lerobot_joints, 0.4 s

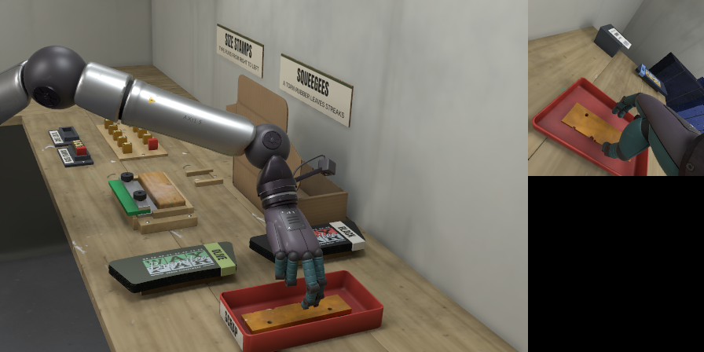R joints 27 65 27 46 -64 62 81, 723 -295 58, 0 -1 -100, 29 -96 1, 57, tips 15 11 124, 24 82 125, 6 83 126, -10 41 65, -21 39 59. Torso joints 605. Base. Camera 517 -1223 631, 14 92 -37, 99 -13 4
{"j1.pos": 27.5, "j2.pos": 65.0, "j3.pos": 27.1, "j4.pos": 46.3, "j5.pos": -64.4, "j6.pos": 62.0, "j7.pos": 81.2, "grip.pos": 59, "thumb_x.pos": 15.4, "thumb_y.pos": 11.2, "thumb_z.pos": 124.5, "index_x.pos": 24.0, "index_y.pos": 82.4, "index_z.pos": 125.4, "middle_x.pos": 6.5, "middle_y.pos": 83.1, "middle_z.pos": 125.8, "ring_x.pos": -9.6, "ring_y.pos": 40.5, "ring_z.pos": 65.5, "little_x.pos": -21.1, "little_y.pos": 39.1, "little_z.pos": 59.5, "t1.pos": 605.3, "forward.pos": 0.0, "left.pos": 0.0, "turn_left.pos": 0.0}

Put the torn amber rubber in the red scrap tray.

{"j1.pos": 31.9, "j2.pos": 49.9, "j3.pos": 30.5, "j4.pos": 60.8, "j5.pos": -62.0, "j6.pos": 65.1, "j7.pos": 82.1, "grip.pos": 59, "thumb_x.pos": 15.2, "thumb_y.pos": 11.4, "thumb_z.pos": 124.5, "index_x.pos": 24.0, "index_y.pos": 83.1, "index_z.pos": 125.4, "middle_x.pos": 6.5, "middle_y.pos": 83.7, "middle_z.pos": 125.8, "ring_x.pos": -9.7, "ring_y.pos": 40.6, "ring_z.pos": 65.3, "little_x.pos": -21.0, "little_y.pos": 39.2, "little_z.pos": 59.4, "t1.pos": 604.5, "forward.pos": 0.0, "left.pos": 0.0, "turn_left.pos": 0.0}
